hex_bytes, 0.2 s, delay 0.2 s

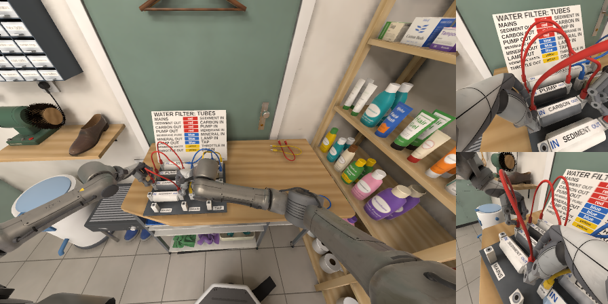R -222 605 386, -37 89 -26, -54 2 84, 1, tips 18 38 121, 19 62 123, 7 48 68, -11 46 60. L -364 604 442, 46 89 -1, 5 -4 -100, 1, tips 18 -38 122, 20 -62 123, 7 -49 68, -11 -47 60. Base. Head 3 43. Camera 1536, 0 69 73, 100 0 0

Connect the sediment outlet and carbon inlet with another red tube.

7ED803833800800800FFF8008008008008008008008008008008008007E67FB82C800800800FFF800800800800800800800800800800800800800800800800800
